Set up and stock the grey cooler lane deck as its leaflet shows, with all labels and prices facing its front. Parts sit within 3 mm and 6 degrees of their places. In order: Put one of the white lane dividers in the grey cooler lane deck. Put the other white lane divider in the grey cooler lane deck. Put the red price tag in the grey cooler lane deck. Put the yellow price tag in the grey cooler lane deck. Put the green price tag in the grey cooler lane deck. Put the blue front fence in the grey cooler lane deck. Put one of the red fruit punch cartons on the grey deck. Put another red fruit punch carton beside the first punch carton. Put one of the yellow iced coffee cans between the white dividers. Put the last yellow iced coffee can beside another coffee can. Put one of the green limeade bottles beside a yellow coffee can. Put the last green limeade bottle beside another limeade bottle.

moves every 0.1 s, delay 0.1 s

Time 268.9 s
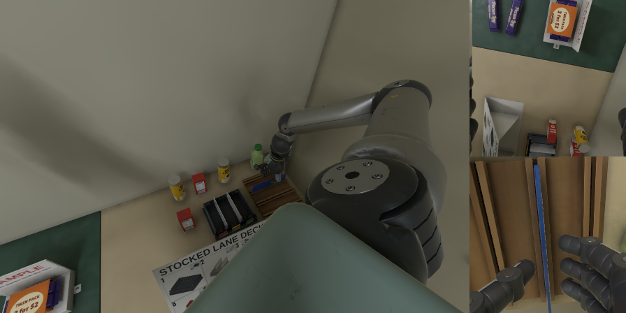C547 R540679383496600508459491591020t500480645i523518647m500518647r477518647e591560343 L370570272500600500448500586126t500576645i523426647m500426647r477426647e394492200 E454547

R501511498t500506500i500495500m500495500r500495500
Rt500506500i500495500m500495500r500495500
Rt500506500i500495500m500495500r500495500
R500499499t500506500i500495500m500495500r500495500
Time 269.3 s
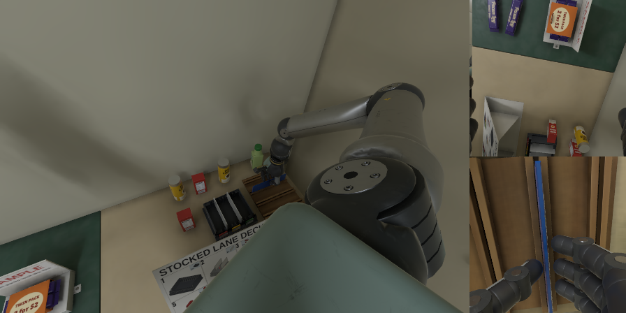C547 R540683383496600508459491591006t500488645i523511647m500512647r477511647e590562344 L370570272500600500448500586126t500576645i523426647m500426647r477426647e394492200 E454547

Rt500506500i500494500m500495500r500495500
R500499498t500501500i500494500m500495500r500495500
Rt500504498i500498499m500498499r500498499
Rt500510495i500496497m500496498r500496498
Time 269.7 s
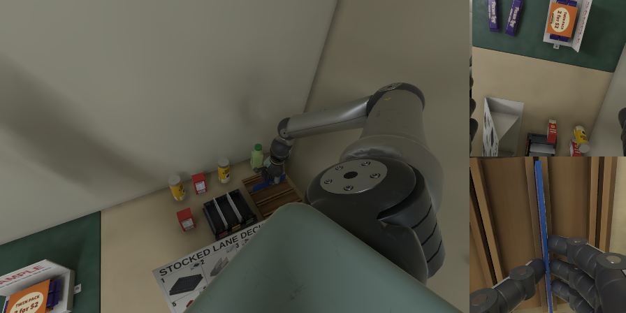C547 R540683383496600508459491591001t500489646i523508648m500508647r477508647e590562344 L370570272500600500448500586126t500576645i523426647m500426647r477426647e394492200 E454547

Rt500516492i500494496m500495497r500495497
Rt500517492i500493497m500493497r500493497
Ri500492497
Rr500492497
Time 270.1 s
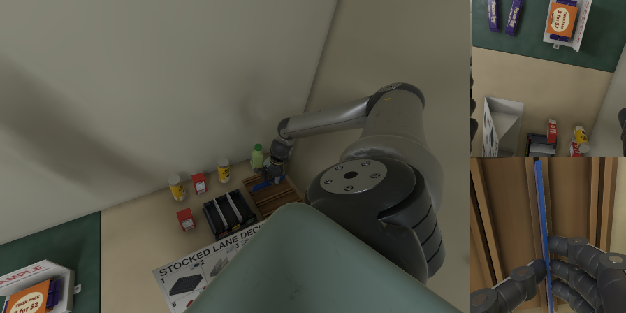C547 R540683383496600508459491591000t500492645i523508647m500508647r477508647e590562344 L370570272500600500448500586126t500576645i523426647m500426647r477426647e394492200 E454547

Rt500515493m500492497
R500498499
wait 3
R500489499
R499480497500498500500
R494476491500487500500
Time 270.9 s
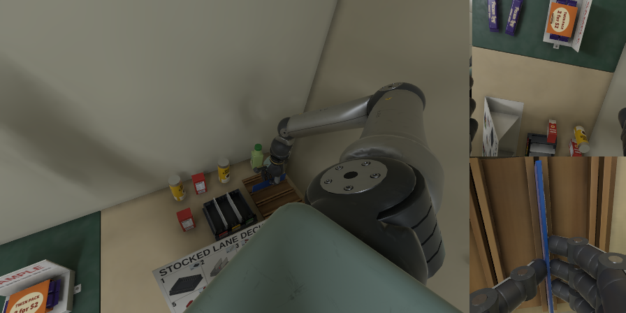C547 R540680383496600508458491590000t500492645i523508647m500508647r477508647e591560343 L370570272500600500448500586126t500576645i523426647m500426647r477426647e394492199 E454547

R488475484500473500500
R483480478500461500500
R480486473500454500500
R479489472500451500500
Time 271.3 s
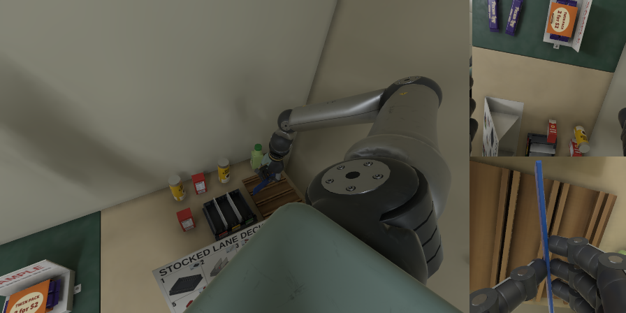C547 R534671375492600506422490562000t500492645i523508647m500508647r477508647e593557342 L370570272500600500448500586126t500576645i523426647m500426647r477426647e394492200 E454547

R479490471499450500500
R478489471499450500500
R478489472500450500500
R478489472500450500500
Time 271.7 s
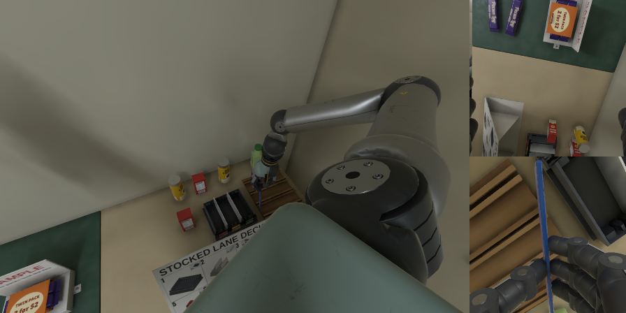C547 R526667364490600500400490500000t500492645i523508647m500508647r477508647e592558343 L370570272500600500448500586126t500576645i523426647m500426647r477426647e394492200 E454547

R478488471499450500500
R478489471499450500500
R478489471500450500500e479510513
R478490471500451500500e476510514
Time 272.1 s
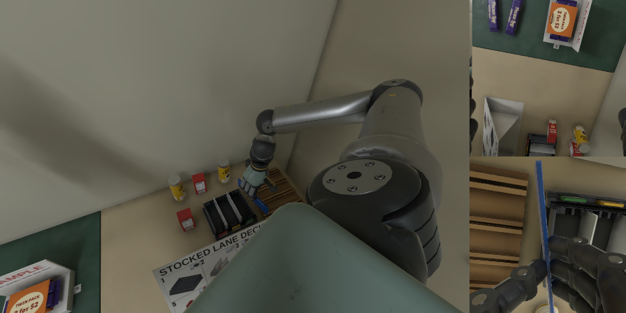C547 R516663352493600493428490431000t500492645i523508647m500508647r477508647e587561346 L370570272500600500448500586126t500576645i523426647m500426647r477426647e394492200 E454547

R479492473500452500500e473512514
R481495473500454500500
R482498475500458500500e469511513
R483505476500461500500e465506514
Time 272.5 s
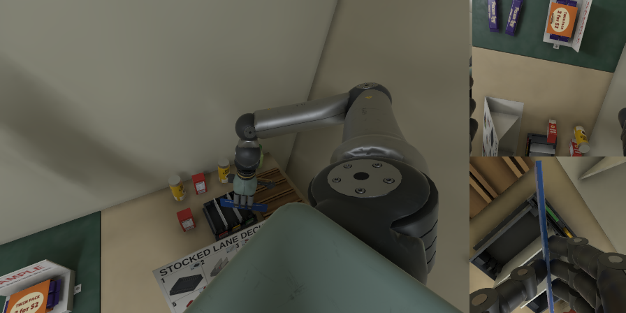C547 R507660339500600491501491400000t500492645i523508647m500508647r477508647e574567353 L371570272500600500448500586126t500576645i523426647m500426647r477426647e394492200 E454547

R484511479500465500500e465501514
R490514486500477500500e473501509
R496514493500489500500e486503504
R500509496
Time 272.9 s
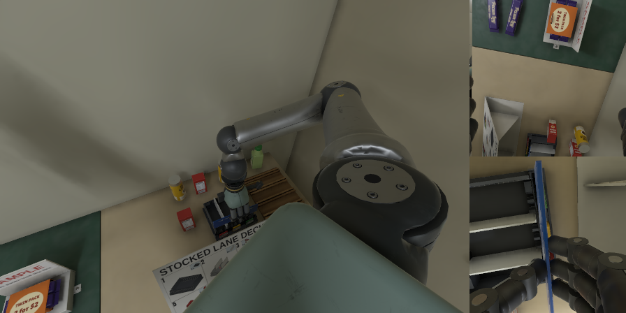C547 R501664333504600491542490410000t500492645i523508647m500508647r477508647e564567357 L371570272500600500448500586126t500576645i523426647m500426647r477426647e394492200 E454547

R501503499
R501500499
hold
hold
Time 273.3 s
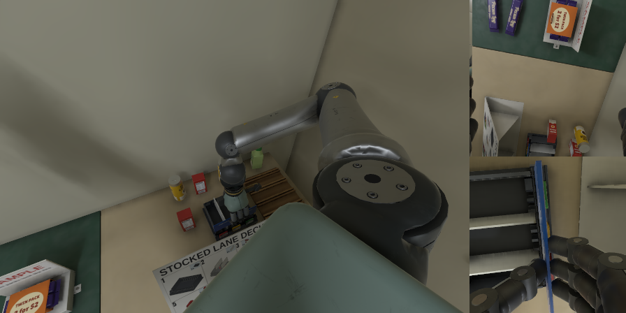C547 R501667332504600491545490411000t500492645i523508647m500508647r477508647e562568357 L371569272500600500448500586126t500576645i523426647m500426647r477426647e394492200 E454547

R501502500499500500500
R502506501498500499500
R502511501
R501514500
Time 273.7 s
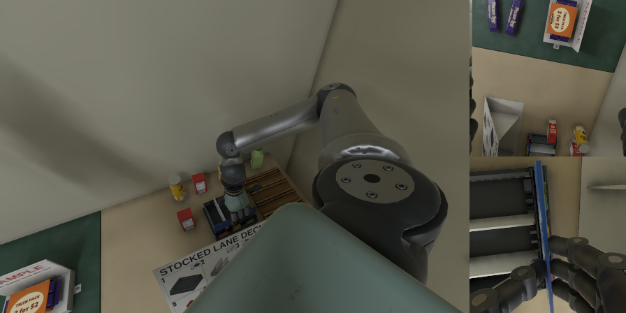C547 R501668332505599490545489411000t500492645i523508647m500508647r477508647e563569357 L371570272500600500448500586126t500576645i523426647m500426647r477426647e394492200 E454547

R501516499
R500517498
R501517498
R501515499
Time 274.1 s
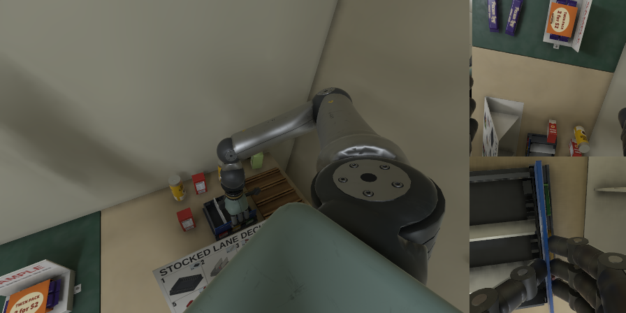C547 R501676332505599489545488411000t500492645i523508647m500508647r477508647e561573357 L371570272500600500448500586126t500576645i523426647m500426647r477426647e394492200 E454547

R501512499
R500508499
R500504499
hold
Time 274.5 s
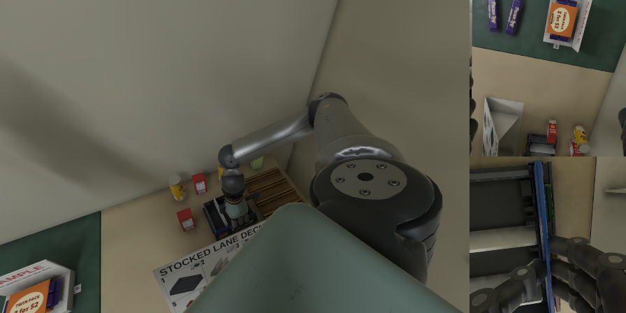C547 R502681333505599489545488411000t500492645i523508647m500508647r477508647e560575356 L371570272500600500448500586126t500576645i523426647m500426647r477426647e394492200 E454547

hold
hold
hold
R500498499t500511495i500494497m500494497r500494497
Rt500504498i500498499m500498499r500498499
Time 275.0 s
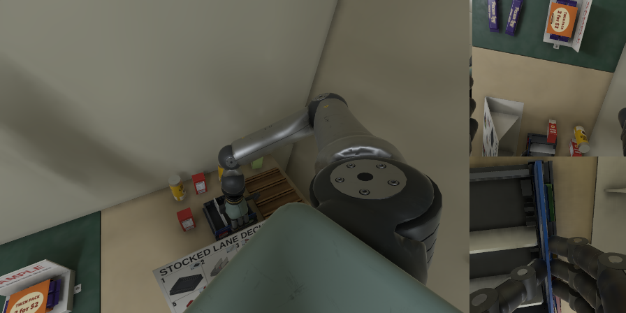C547 R502681333505599489545488411000t500492645i523508647m500508647r477508647e560575356 L371570272500600500448500586126t500576645i523426647m500426647r477426647e394492200 E454547

R500498499t500499500i500501500m500501500r500501500
hold
R500498499t500499500i500501500m500501500r500501500
R501497499i500501500m500501500r500501500
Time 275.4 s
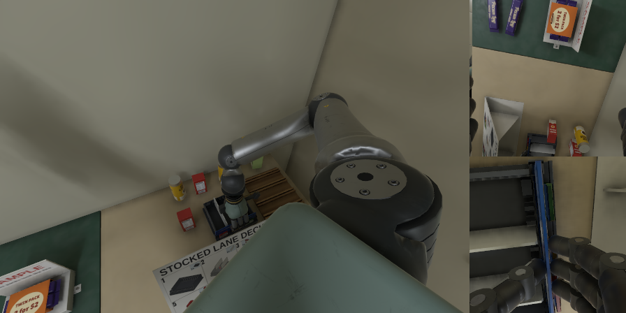C547 R501681333505599489545488411002t500490645i523510647m500510647r477510647e560575356 L371570272500600500448500586126t500576645i523426647m500426647r477426647e394492200 E454547

R501492499t500497500i500503500m500503500r500503500
R499486499t500493499i500506500m500506500r500506500
R493476499t500490500i500509500m500509500r500509500
R486468500t500492500i500507500m500507500r500507500
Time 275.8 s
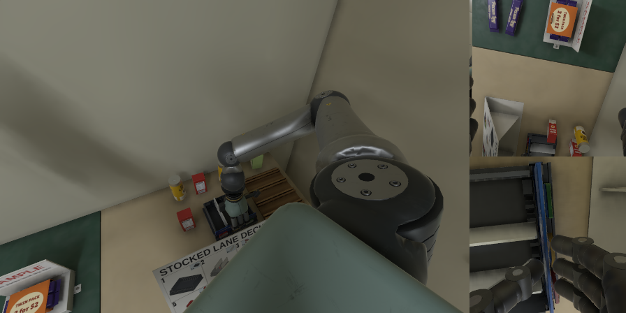C547 R500675333505599489545488411013t500484645i523515647m500515647r477515647e560572357 L371570272500600500448500586126t500576645i523426647m500426647r477426647e394492200 E454547

R479468500t500495500e481488507
R475473500499501500500e475482509
R478480500e477482508
R486486500e482486505
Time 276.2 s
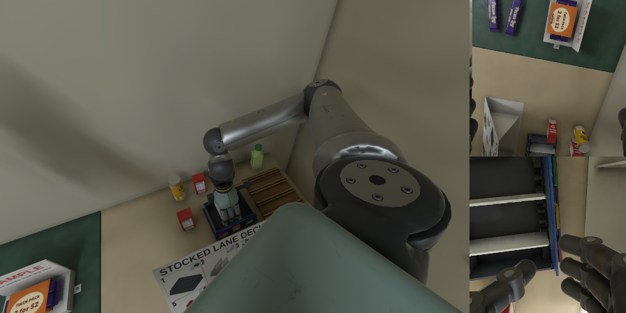C547 R492664333504599489544488411021t500480645i523519647m500519647r477519647e555567359 L371570272500600500448500586126t500576645i523426647m500426647r477426647e394492200 E454547

R494493500
hold
hold
hold
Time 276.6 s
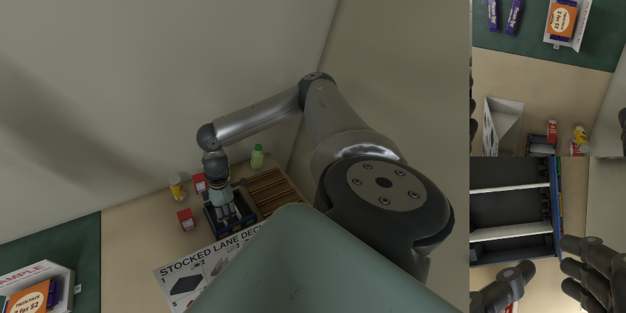C547 R489662333505599489544488411022t500480645i523519647m500519647r477519647e550564360 L371570272500600500448500586126t500576645i523426647m500426647r477426647e394492200 E454547

hold
hold
hold
R500500499
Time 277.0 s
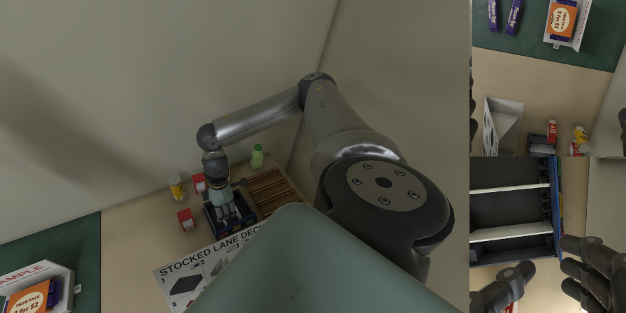C547 R489662334505599489544488411022t500480645i523519647m500519647r477519647e551564360 L371570272500600500448500586126t500576645i523426647m500426647r477426647e394492200 E454547

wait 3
Rt500497501i500504501m500503501r500504501
Rt500484505i500521505m500516504r500521505
Rt500467505i500554499m500535504r500554499
Rt500453500i500565490m500547499r500565490
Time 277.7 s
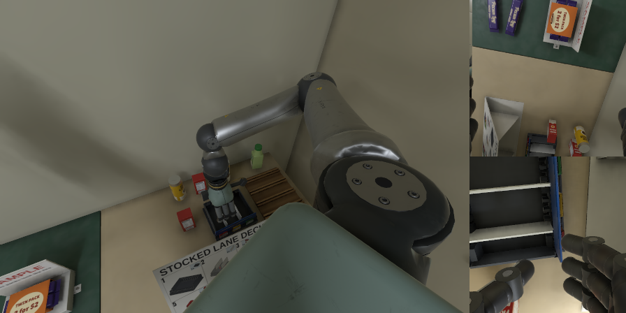C547 R489662334505599489544488411038t500472648i523531651m500528650r477531651e550564360 L371570272500600500448500586126t500576645i523426647m500426647r477426647e394492200 E454547

Rt500458496i500556482m500540496r500556482
Rt500471494i500535482m500524495r500535482
Rt500484495i500518488r500518487
Ri500510493r500510492
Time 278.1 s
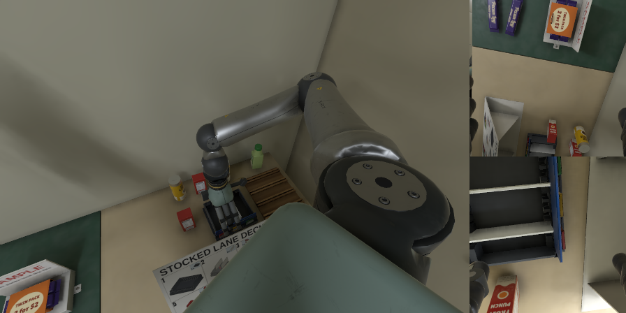C547 R489662334505599489544488411125t500429647i523595635m500572648r477595635e550564360 L371570272500600500448500586126t500576645i523426647m500426647r477426647e394492200 E454547

Rt500497499i500505496
R497499499501500500500t500503500m500497500
R489499499t500507500m500493500
R477499500502500501500t500510500m500491500e475496503
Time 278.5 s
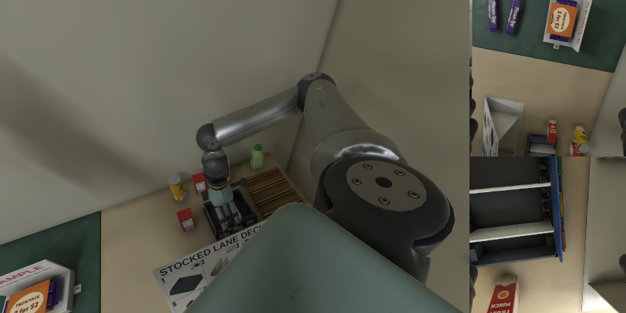C547 R489662334505599489544488411126t500425645i523602630m500573647r477602629e550564361 L371570272500600500448500586126t500576645i523426647m500426647r477426647e394492200 E454547

R465499501503501501500t500511499m500490499e462493503
R456499502504501502500t500509499m500490499e456495501
R450499501505501502500t500508500m500490500
R451501501505501502500t500506500m500489500
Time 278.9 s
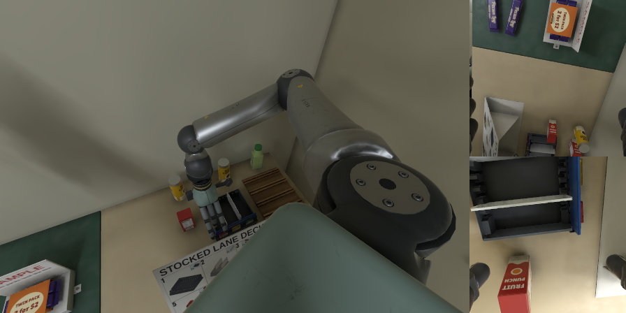C547 R474662335503600493543492410104t500438645i523601630m500560647r477602629e535562361 L371570272500600500448500586126t500576645i523426647m500426647r477426647e394492200 E454547

R456504501504501502500t500506500m500489500
R467508501504501502500t500506500m500488500
R480510500t500507500m500489500
R492508500t500508500m500490500
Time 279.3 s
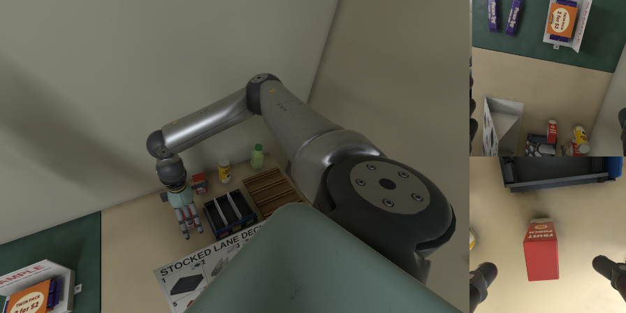C547 R454665336501600499542499409083t500445645i523601630m500545647r477602629e516565358 L371570272500600500448500586126t500576645i523426647m500426647r477426647e395492199 E454547

R498503500t500509500m500495500
Rt500509500m500496500
Rt500509500
Rt500504500m500499500
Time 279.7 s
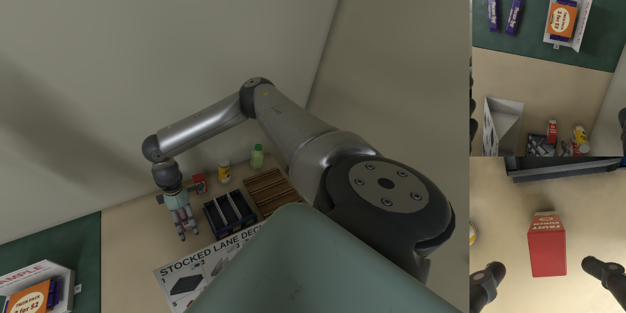C547 R452666336500600500542500409066t500454645i523601630m500538647r477602629e515565358 L371570272500600500448500586126t500576645i523426647m500426647r477426647e394492199 E454547

Rt500501500m500492499r500499501
Rt500500499m500499500r500501500
Rt500504499
R502499499
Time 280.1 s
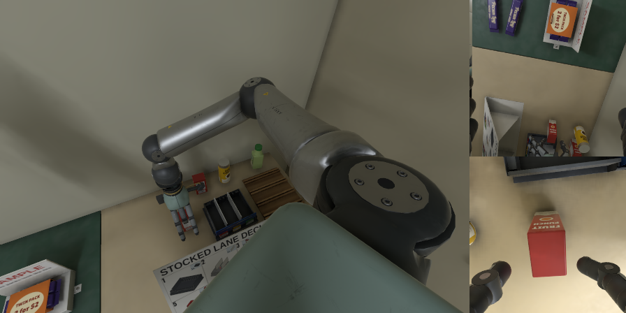C547 R453666336500600500542500409060t500457645i523601630m500534646r477603629e515565358 L371570272500600500448500586126t500576645i523426647m500426647r477426647e394492200 E454547

Rm500496500r500499501
Rt500502500m500501500r500501499
hold
R501500500t500502500m500498500r500501499
R501507500t500505500m500495500
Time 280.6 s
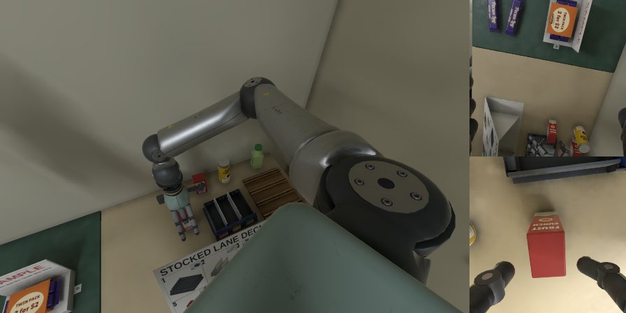C547 R453666336500600500542500409057t500460645i523601630m500536647r477602630e516565358 L371570272500600500448500586126t500576645i523426647m500426647r477426647e394492199 E454547

R501514499501500500500
R501516499t500505500m500495500
R501514499t500505500m500495500
R501509499t500505500m500495500
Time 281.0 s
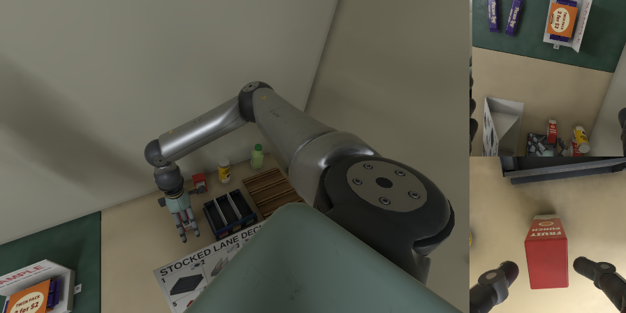C547 R453672336500600500542500409047t500465645i523601630m500530647r477601631e515569357 L371570272500600500448500586126t500576645i523426647m500426647r477426647e394492199 E454547

Rt500504500m500495500
Rt500504500m500495500
Rt500504500m500495500
Rt500504500m500501500
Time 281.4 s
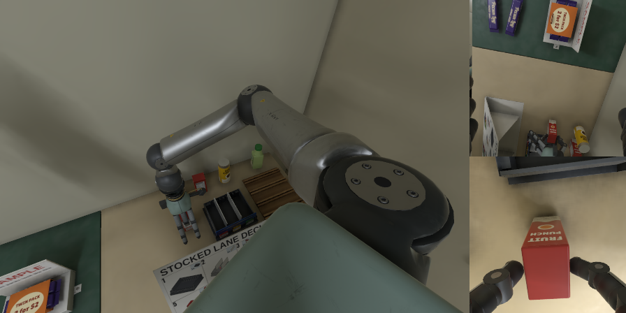C547 R453674336500600500542500409038t500469645i523601630m500525647r477601631e514570357 L371570272500600500448500586126t500576645i523426647m500426647r477426647e394492199 E454547

R501499500t500504500m500501500
Rm500493498r500501499
Rt500507498i500498501m500483495r500499501
Rt500512496i500495504m500475491r500495504
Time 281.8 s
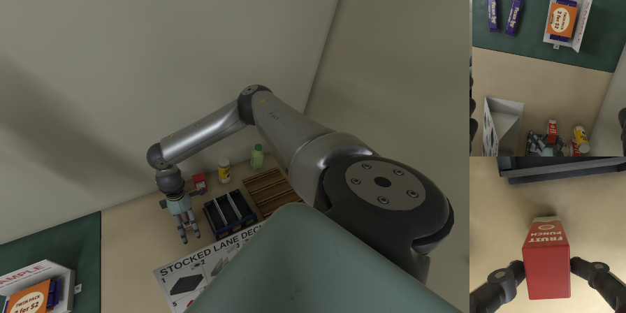C547 R453674336500600500542500409035t500472645i523601630m500526647r477601631e515570357 L371570272500600500448500586126t500576645i523426647m500426647r477426647e394492200 E454547

Rt500514496i500493506r500493506
R501497499t500516495i500494504r500493506
R501490499i500496503m500478492r500494505
R501481500500502500500i500497502r500495504
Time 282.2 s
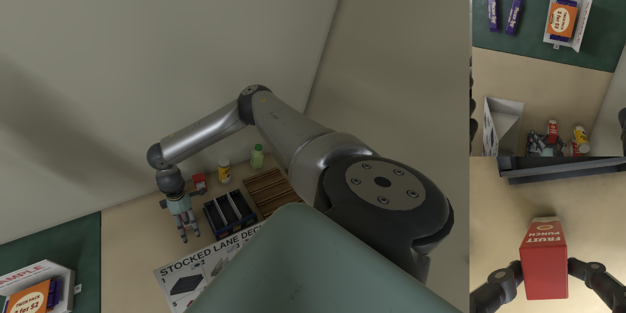C547 R453673336500600500542500409032t500472645i523592638m500522646r477594636e515569357 L371570272500600500448500586126t500576645i523426647m500426647r477426647e394492199 E454547

R504470501500508500500i500495503
R509462503500516500500i500497502r500498502e508473506
R515467507500526500500i500497502e512474506
R519477509500533500500i500496502e515480505
